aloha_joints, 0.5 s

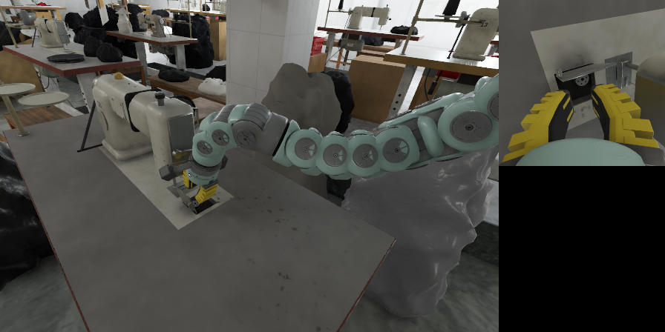R joints -33 17 -26 12 -43 -29 119, 482 450 67, 30 22 -93, 74 55 37, 24. Torso joints 558. Camera -12 412 458, 82 -15 -55, -15 -99 5
[-0.581, 0.291, -0.450, 0.208, -0.744, -0.513, 2.072, 0.27, 0.558]

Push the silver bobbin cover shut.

[-0.739, 0.395, -0.381, 0.115, -0.536, -0.489, 2.337, 0.10, 0.559]
